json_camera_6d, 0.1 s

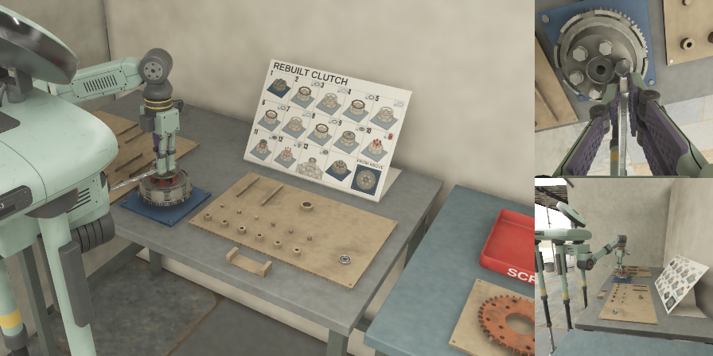R -255 -35 1420, -2 88 47, 72 34 -60, 10. Base. Camera 856, 3 -85 -53
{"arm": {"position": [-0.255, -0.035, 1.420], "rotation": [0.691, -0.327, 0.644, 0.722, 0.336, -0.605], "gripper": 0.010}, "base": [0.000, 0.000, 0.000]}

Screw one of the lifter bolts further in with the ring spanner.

{"arm": {"position": [-0.258, -0.042, 1.431], "rotation": [0.954, -0.101, 0.283, 0.297, 0.469, -0.832], "gripper": 0.000}, "base": [0.000, 0.000, 0.000]}
